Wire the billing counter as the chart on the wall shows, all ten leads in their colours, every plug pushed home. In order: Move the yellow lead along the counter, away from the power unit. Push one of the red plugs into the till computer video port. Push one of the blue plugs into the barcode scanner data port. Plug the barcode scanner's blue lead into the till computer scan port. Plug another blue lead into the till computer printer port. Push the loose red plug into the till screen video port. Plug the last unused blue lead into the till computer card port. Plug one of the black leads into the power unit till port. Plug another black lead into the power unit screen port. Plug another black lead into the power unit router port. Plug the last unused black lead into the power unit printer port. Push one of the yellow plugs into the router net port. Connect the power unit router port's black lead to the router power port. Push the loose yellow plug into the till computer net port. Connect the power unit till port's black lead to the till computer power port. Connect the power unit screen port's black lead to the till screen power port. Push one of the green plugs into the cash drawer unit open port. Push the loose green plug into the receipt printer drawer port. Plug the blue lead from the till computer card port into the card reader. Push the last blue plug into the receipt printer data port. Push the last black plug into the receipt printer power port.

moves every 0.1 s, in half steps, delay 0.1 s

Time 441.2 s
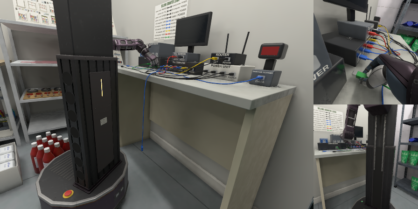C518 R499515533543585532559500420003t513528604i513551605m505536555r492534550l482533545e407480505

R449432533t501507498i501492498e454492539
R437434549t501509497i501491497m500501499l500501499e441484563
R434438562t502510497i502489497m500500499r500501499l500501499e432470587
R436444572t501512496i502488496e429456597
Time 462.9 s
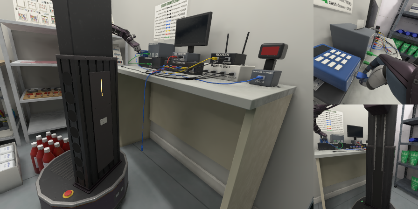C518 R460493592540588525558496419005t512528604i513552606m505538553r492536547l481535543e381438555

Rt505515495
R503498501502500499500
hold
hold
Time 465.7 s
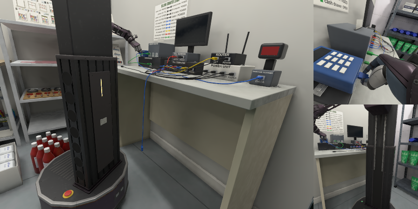C518 R462493594542588521551497414003t508529603i513553606m505538552r492536547l481535542e389438556

R505502502t501495501i500503500
Rt502492500i500505499m500500502r500500501l500500501
Rt503492501m500499504r500499503l500499503
Rt503495501i500502500m500500505l500499504
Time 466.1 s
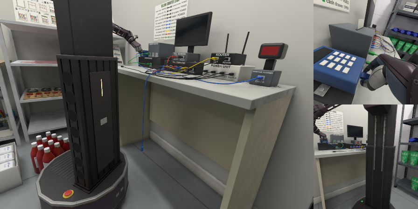C518 R463493595542588522551497414009t509525603i512557606m505538553r492536547l481535543e389438557

Rt503498501m500500505r500499506l501499503
R496498495502496499500i500499500m500500505r500500504l501498503
R490496489505492497500t501500500m500501503r500500503l501498503
R478490477509486496500m500500502r500500502
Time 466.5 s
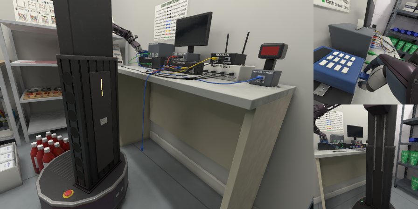C518 R463493595542588523552497415015t512520604i513559606m505537559r492535553l482533547e386438556

R463478464508484494500m500500502
R451472452506478495500m500500501l500500501e398482479
R443474440505472497500m500500501r500500501e393470475
R442480432502466499500m500499501e399458472
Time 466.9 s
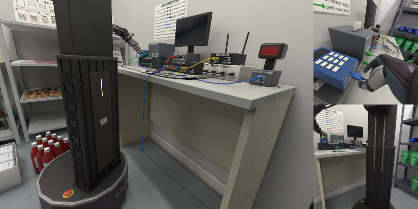C518 R455489588540585533563500422015t512520604i513559605m505537561r492534554l482532549e366435552

R442482428500462500500r500499501
R449486433499464498500
R459488446499472498500
R477492464499482498500
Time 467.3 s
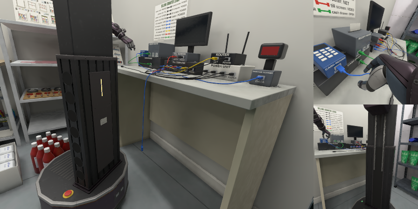C518 R445487577532585542578501438015t512520604i513559605m505536562r492534555l482532549e354426548

R489496481
hold
hold
R500500496500500500500
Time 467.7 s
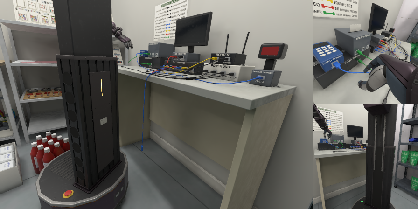C518 R442486573529585544583501445015t512520604i513559605m505536562r492534556l482532549e351422547

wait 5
R501498497
hold
hold
hold
B499501500
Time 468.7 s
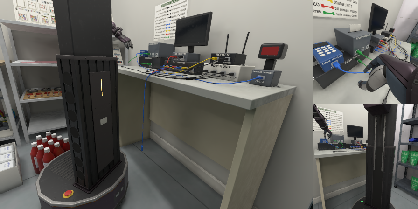C518 R442486573529585544583500445015t512520604i513559605m505536562r492534556l482532549e351422547

B495506501
B489513502
B482521504
B476528505
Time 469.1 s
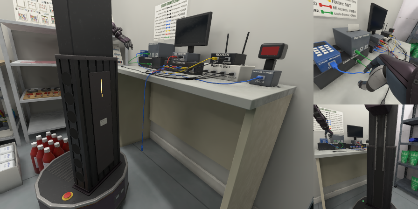C518 R443486569529585544583500445015t512520604i513559605m505536562r492534556l482532549e351422544

B471534505
B467540506
B463544507
B460548508
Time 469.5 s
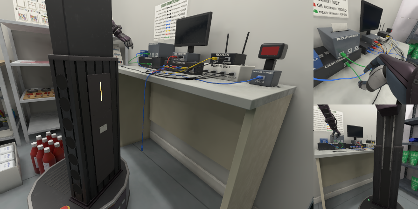C518 R447486550528585545584500446015t512520604i513559605m505536562r492534556l482532549e355422525

B457550509
B456552509
B455553509
B456553509
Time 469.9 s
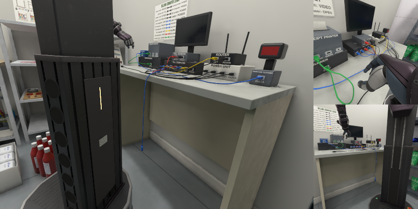C518 R452486524527585546586500449015t512520604i513559605m505536562r492534556l482532549e361422497

B458550508
B460548508
B462545507
B467539506
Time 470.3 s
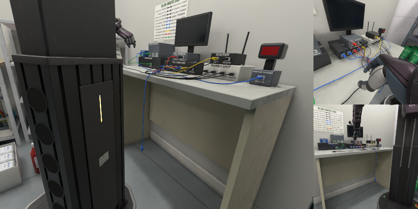C518 R459486498526585546587501451015t512520604i513559605m505536562r492534556l482532549e368422469

B471534506
B477527505
B482521504
B488514502
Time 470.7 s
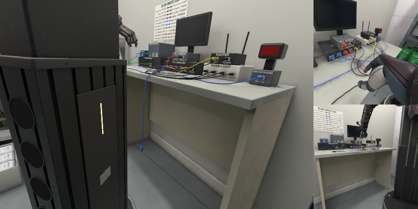C518 R463485481525585547588501452015t512520604i513559605m505536562r492534556l482532549e374422450

B494507501
R498500501
hold
hold
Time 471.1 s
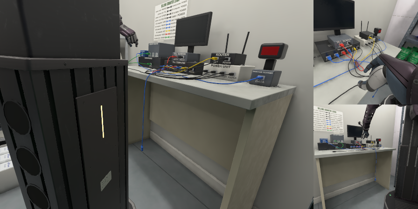C518 R464486479525585547588500453015t512520604i513559605m505536562r492534556l482532549e375422445

hold
hold
hold
hold
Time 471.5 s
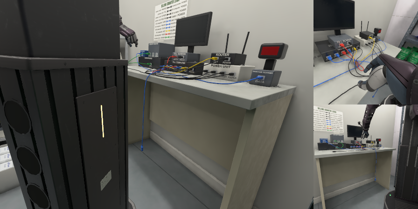C518 R464486478525585547588501452015t512520604i513559605m505536562r492534556l482532549e375422445

hold
hold
hold
hold
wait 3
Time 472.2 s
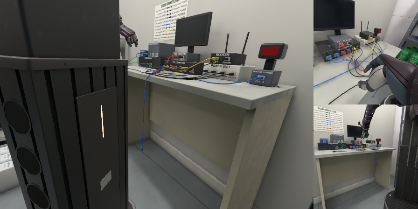C518 R464486479525585547588500452015t512520604i513559605m505536562r492534556l482532549e375422445

hold
R499502494496496500500t500493500i500507500
R497506488489492501500
R493512481481484502500
R492516477476478505500i500502500
R492518473471474505500
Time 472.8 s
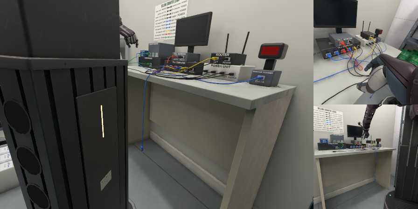C518 R463487477522588542590498457024t512514604i512565605m505536562r492534556l482532549e375423444

R491520471469474504500
R491520471469472504500
R489520472469472504500
R489520472469474504500
